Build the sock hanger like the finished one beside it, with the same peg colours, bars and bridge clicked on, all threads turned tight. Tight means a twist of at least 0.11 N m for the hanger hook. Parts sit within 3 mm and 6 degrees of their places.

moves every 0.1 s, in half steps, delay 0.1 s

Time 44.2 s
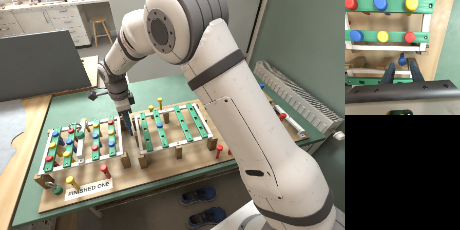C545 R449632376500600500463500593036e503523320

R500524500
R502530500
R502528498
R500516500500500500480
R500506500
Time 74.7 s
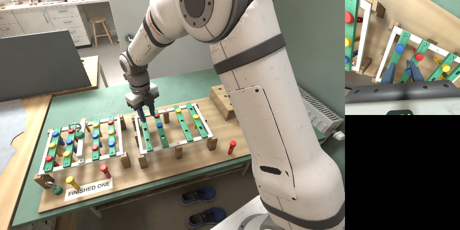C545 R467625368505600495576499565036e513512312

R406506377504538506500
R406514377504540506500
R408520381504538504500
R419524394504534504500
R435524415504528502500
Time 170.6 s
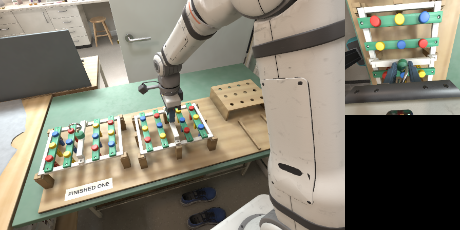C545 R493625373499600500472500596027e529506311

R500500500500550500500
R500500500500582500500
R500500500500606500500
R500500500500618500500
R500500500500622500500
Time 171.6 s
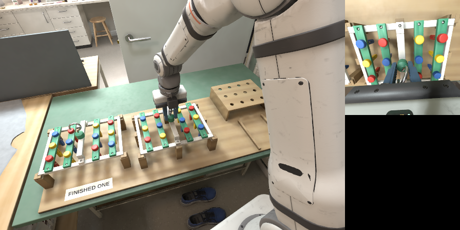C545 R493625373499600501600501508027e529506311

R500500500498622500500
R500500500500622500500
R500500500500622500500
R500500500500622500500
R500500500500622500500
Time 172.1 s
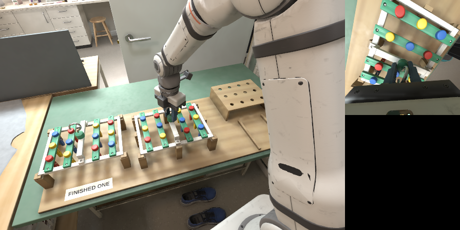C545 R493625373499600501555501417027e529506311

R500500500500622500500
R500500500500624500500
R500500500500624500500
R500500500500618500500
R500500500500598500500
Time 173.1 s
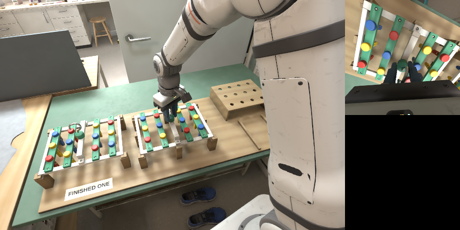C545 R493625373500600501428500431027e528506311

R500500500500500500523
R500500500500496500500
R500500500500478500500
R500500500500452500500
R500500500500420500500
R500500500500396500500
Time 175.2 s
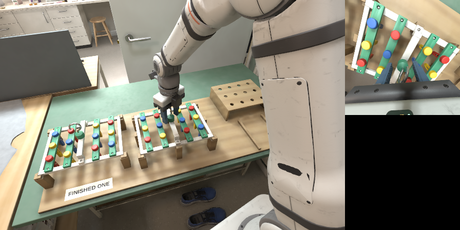C545 R494625373500600500553500585050e529506311

R500500500500380500500
R498500500500382500500
R500500500500382500500
R500498500500380500500
R500500500500380500500
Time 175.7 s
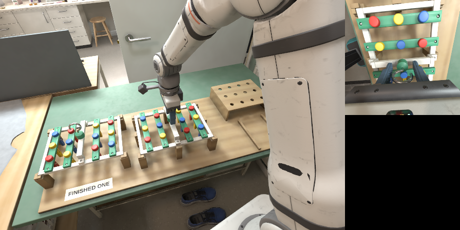C545 R493625373500600500454500589050e528506311

R500500500500382500500
R500500498500382500500
R500500498500380500500
R500500500500384500500
R500500500500404500500
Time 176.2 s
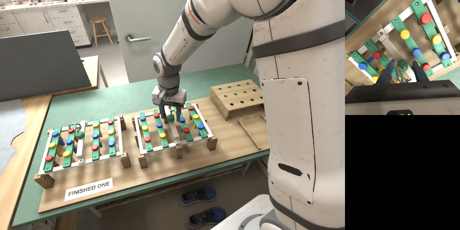C545 R493625372500600500400500506050e528506311

R500498500500430500471
R502498500500460500500
hold
hold
hold
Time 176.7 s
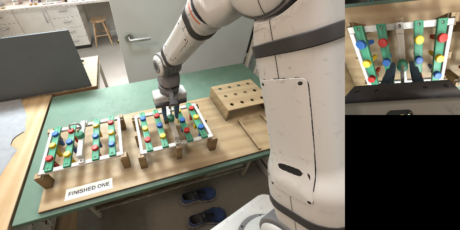C545 R494625373500600500404500473028e528506311

hold
R500500500500504502500
R500500500500524502500
R500500500500548500500
R500500500500580500500
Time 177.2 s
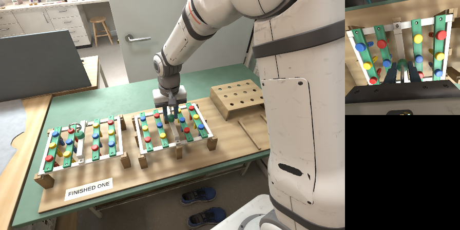C545 R494625373500600501401500489027e529506311

R500500500500604500500
R500500500500616500500
R500500500500618500500
R500500500500618500500
R500500500500620500500
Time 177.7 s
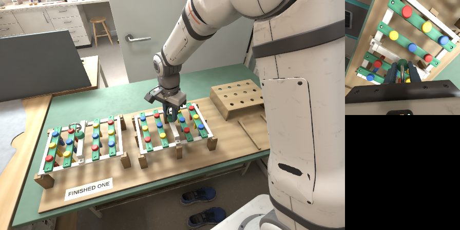C545 R493625373500600500434500575027e528506311

R500500500500620500500
R500500500500620500500
R500500500500618500500
R500500500500618500500
R500500500500620500500
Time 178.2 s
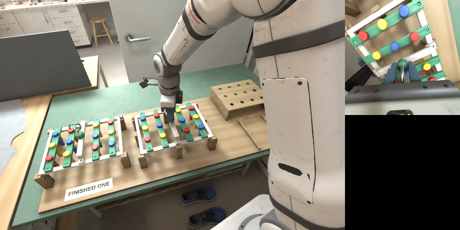C545 R493625373500600500530500595027e529506311

R500500500500620500500
R500500500500620500500
R500500500500620500500
R500500500500620500500
R500500500500618500500
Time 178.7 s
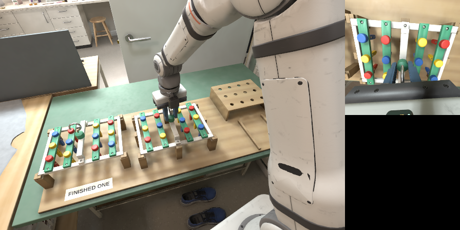C545 R493625373499600500598501522027e529506311

R500500500500618500500
R500500500500620500500
R500500498500620500500
R500500498500618500500
R500500500500618500500
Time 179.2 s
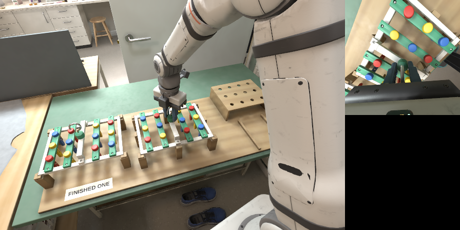C545 R494625373499600501569501428027e529506311

R500500500500620500500
R500500500500620500500
R500500500500620500500
R500500500500620500500
R500500500500616500500
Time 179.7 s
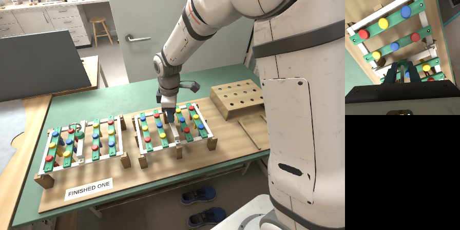C545 R494625373500600501472501404027e528506311

R500500500500596500500
R500500500500570500500
R500500500500538500500
R500500500500516500500
hold
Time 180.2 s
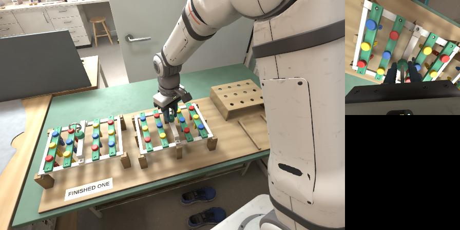C545 R494625373500600501428500431027e528506311

hold
R500500500500500500523
R500500500500496500500
R498500500500474500500
R500500500500448500500
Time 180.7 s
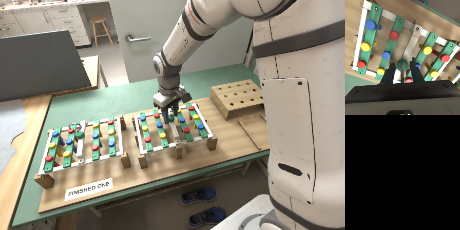C545 R493625373500600501432500427046e528506311

R500498500500414500500
R500498500498390500500
R500500500498376500500
R500500500500372500500
R500500500500372502500
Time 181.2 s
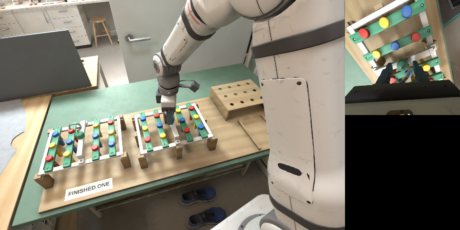C545 R493625373500600500517500401050e528506311

R500498498500372500500
R502500500500372500500
R500500500500372500500
R500500500500372500500
R500500500500372500500
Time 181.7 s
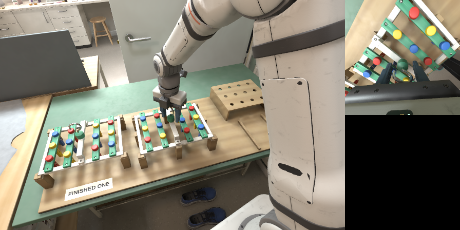C545 R493625373500600501596501471050e528506311

R500500500500372500500
R500500500500372500500
R500500500500372500500
R500500500500372500500
R500498500500372500500
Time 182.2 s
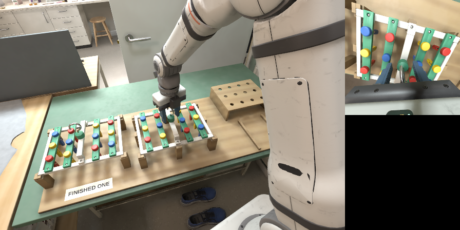C545 R493625373499600501568500573050e528506311

R500498500500372500500
R500500500500372500500
R500500500500372500500
R502500500500372500500
R502498498500372500500
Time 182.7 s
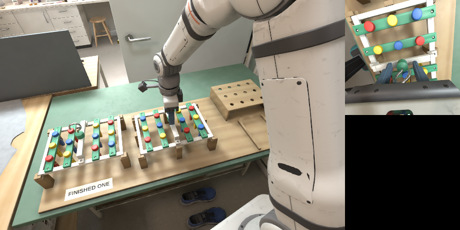C545 R493625373499600500465500594050e528506311

R500500498500372500500
R500500500500372500500
R500500500500372500500
R500500500500376502500
R500500500500396502500
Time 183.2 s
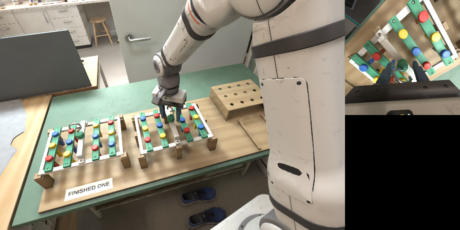C545 R493625372500600500401500511050e528506311

R500500500500424500471
R500500500500458500500
hold
hold
R500498500500500500500
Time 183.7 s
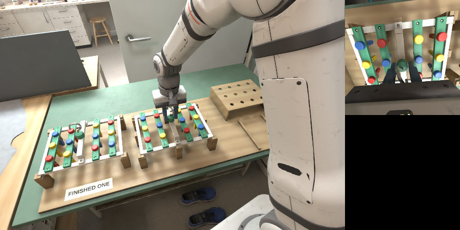C545 R493625373499600500403499475027e528506311

hold
R500498500502504500500
R500498500502524500500
R500498500500550500500
R500498500500584500500
R500498500500610500500
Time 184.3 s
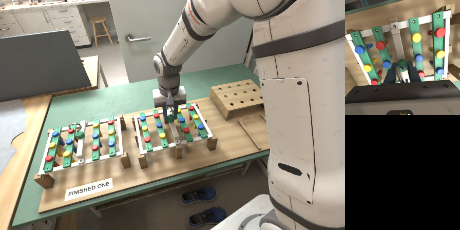C545 R493625373499600500400499498027e528506311

R500498500500622500500
R500498500500624500500
R500498500500624500500
R500498500500626500500
R500498500500626500500
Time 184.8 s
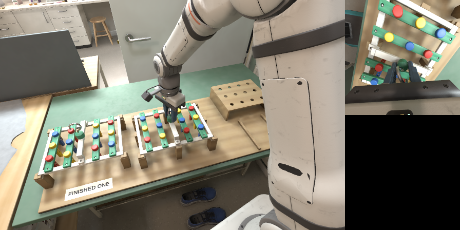C545 R493625373499600501448499586027e528506311

R500498500500624500500
R500498500500624500500
R500498500500626500500
R500498500500626500500
R500498500500624500500
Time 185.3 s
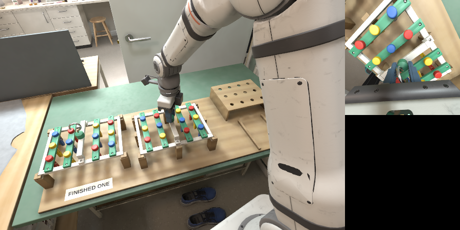C545 R493626373500600501552499585027e528506311

R500498500500624500500
R500498500500626500500
R500498500500626500500
R500498500500626500500
R500498500500624500500
